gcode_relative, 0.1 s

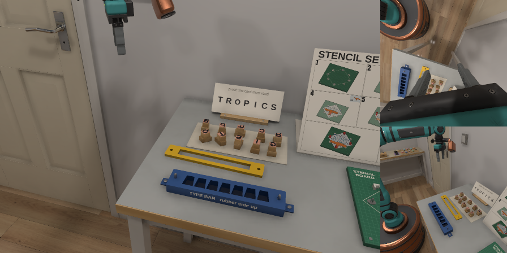R 429 413 274, 1 0 -100, 0 100 0, 66. Camera 369 -419 542, 26 80 -54, 96 -29 2

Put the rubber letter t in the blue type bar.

G91 G1 X15.9 Y-9.7 Z-11.8 A0.2 B-1.6 C0.6 S41.2
